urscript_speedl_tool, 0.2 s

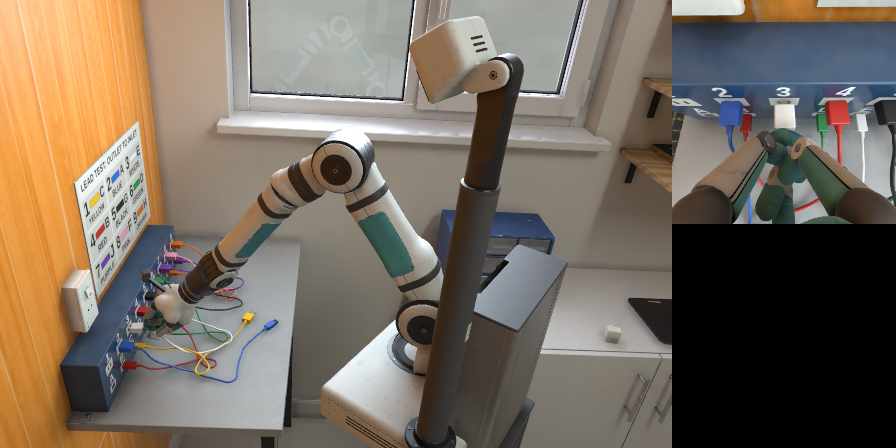R -404 850 997, -71 71 0, 57 57 59, 10, tips 0 24 108, -23 9 81, 4 4 138, 5 -8 127, -6 -3 138. Base. Camera 944, 3 48 88, 100 -5 0

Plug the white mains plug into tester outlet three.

speedl(in_tool([0.016, -0.026, 0.021, 0.00, 0.00, 0.00]), a=5)
rq_move(223)
set_thumb([0.000, 0.000, 0.000])
set_index([0.000, 0.000, 0.000])
set_middle([0.000, 0.000, 0.000])
set_ring([0.000, 0.000, 0.000])
set_little([0.000, 0.000, 0.000])
set_base([-0.002, -0.001, 0.00])
